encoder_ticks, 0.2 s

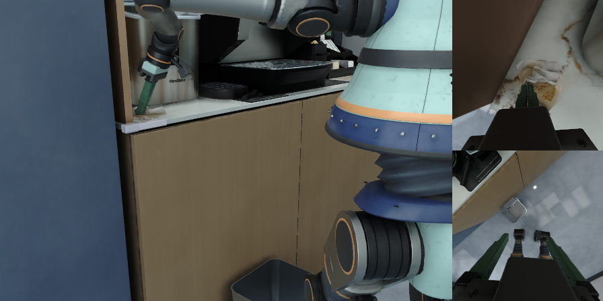R joints 116 -3 -90 70 -65 98 -105, 405 69 1063, 0 0 -100, 0 -100 0, 80. L joints 58 104 -73 105 68 -69 83, 311 627 867, 13 40 -91, 96 -29 1, 2. Torso joints 289. Camera -793 387 1079, 96 1 -28, 1 -100 -1
3369,2015,1027,2844,1308,3160,849,80,2704,3235,1222,3243,2826,1261,2989,2,289

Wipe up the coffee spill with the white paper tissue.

3369,2015,1028,2844,1308,3159,850,80,2704,3240,1221,3254,2825,1261,2995,5,289
